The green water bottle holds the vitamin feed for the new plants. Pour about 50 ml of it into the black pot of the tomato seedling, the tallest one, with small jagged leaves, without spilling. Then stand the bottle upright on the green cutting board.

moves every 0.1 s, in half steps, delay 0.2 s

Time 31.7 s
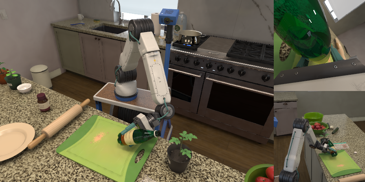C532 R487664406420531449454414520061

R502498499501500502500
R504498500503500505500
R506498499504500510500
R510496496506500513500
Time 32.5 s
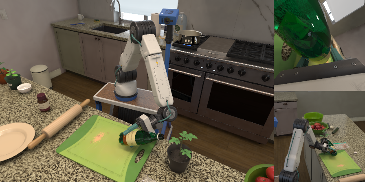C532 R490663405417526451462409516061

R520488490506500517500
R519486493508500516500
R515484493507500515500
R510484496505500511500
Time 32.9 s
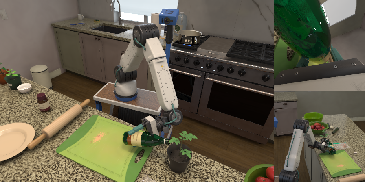C532 R494661403414516452476404511061

R508484497504500510500
R506482499504500510500
R502484499504500510500
R500484500504500510500
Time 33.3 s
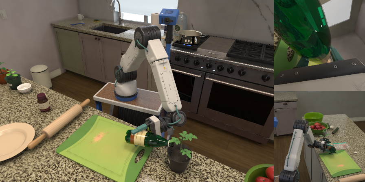C532 R497658402413510453485401507061

R500484500503500508500
R500486500503500508500
R500488500503500505500
R500490500503500505500
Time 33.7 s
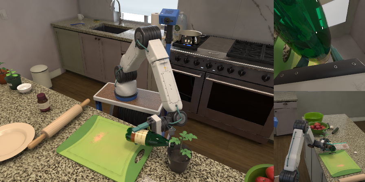C532 R497654402412505453492400504061

hold
hold
hold
R500498500
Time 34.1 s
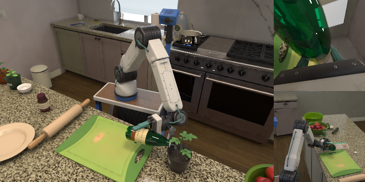C532 R497653402412503453496400501061

hold
hold
hold
hold
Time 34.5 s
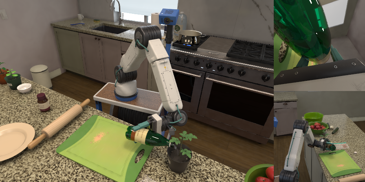C532 R497653402412502453496400501061

hold
hold
R498500501
R498504501498500497500
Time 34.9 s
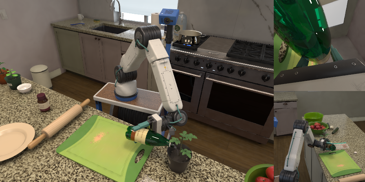C532 R497653402412503453496400501061

R501510502496500493500
R501516502496500490500
R500520500494500487500
R502522499492500484500
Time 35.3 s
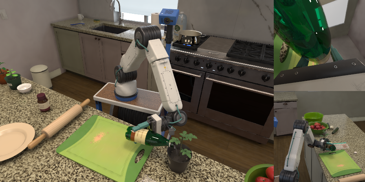C532 R497654402412504453494400503061

R502522499492500484500
R503518501493500485500
R503512501494500487500
R503506498496500490500
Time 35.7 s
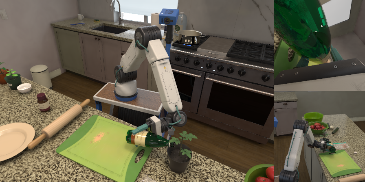C532 R497659402413511452483402508061

R502504499499500494500
hold
hold
hold
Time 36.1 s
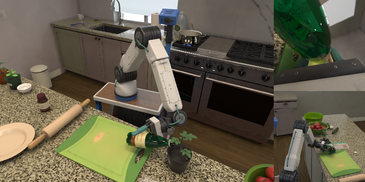C532 R498661402414516452476403510061

hold
hold
R497500502498500497500
R490502504496500493500
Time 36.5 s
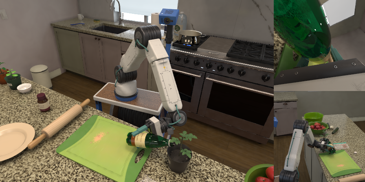C532 R498661402414517452476403510061

R487502506494500487500
R485502507493500485500
R481502507492500484500
R478504507491500482500
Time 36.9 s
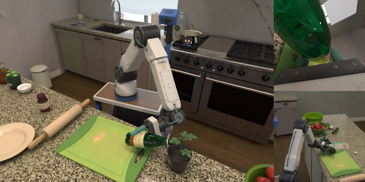C532 R496662402415520452471405512061

R478502507490502480500
R477502505491502478500
R473500503490502476500
R471500502489502474500
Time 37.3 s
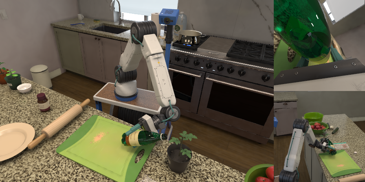C532 R492663404418528450458411518061

R470498498486504474500
R469496496486504474500
R469494496489504474500
R471494495489504474500
